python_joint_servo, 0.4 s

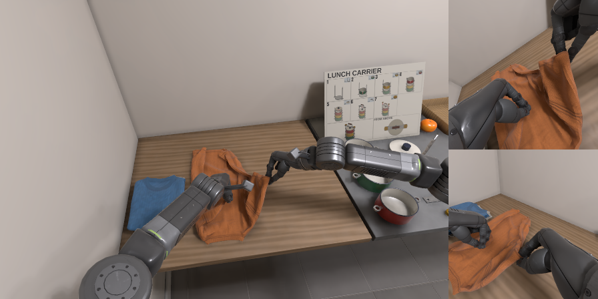R joints 87 28 -79 90 60 -56 72, 600 5 118, -3 47 -88, 100 6 0, 0, tips 14 39 125, 22 47 125, 7 48 126, -10 43 56, -22 42 51. L joints 111 38 -119 89 87 -32 40, 610 141 69, -3 -19 -98, -95 32 -3, 0, tips 14 -41 125, 22 -45 124, 7 -53 126, -10 -43 56, -22 -42 51. Torso joints 221. Base. Camera 137 284 764, 69 -20 -69, -32 -95 -4
right.servo_j([1.518, 0.491, -1.371, 1.579, 1.051, -0.985, 1.260])
right.gripper.move(0.000)
right.move_thumb(0.014, 0.039, 0.125)
right.move_index(0.022, 0.047, 0.125)
right.move_middle(0.007, 0.048, 0.126)
right.move_ring(-0.010, 0.043, 0.056)
right.move_little(-0.022, 0.042, 0.051)
left.servo_j([1.934, 0.671, -2.083, 1.547, 1.510, -0.559, 0.703])
left.gripper.move(0.000)
left.move_thumb(0.014, -0.041, 0.125)
left.move_index(0.022, -0.045, 0.124)
left.move_middle(0.007, -0.053, 0.126)
left.move_ring(-0.010, -0.043, 0.056)
left.move_little(-0.022, -0.042, 0.051)
torso.move(0.221)
base.move(0.000, 0.000, 0.000)

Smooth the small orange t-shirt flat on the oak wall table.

right.move_thumb(0.018, 0.064, 0.115)
right.move_index(0.020, 0.037, 0.120)
right.move_middle(0.005, 0.037, 0.120)
left.servo_j([1.896, 0.637, -2.091, 1.539, 1.455, -0.532, 0.719])
left.move_thumb(0.017, -0.064, 0.116)
left.move_index(0.021, -0.039, 0.122)
left.move_middle(0.005, -0.042, 0.121)
left.move_little(-0.021, -0.041, 0.051)
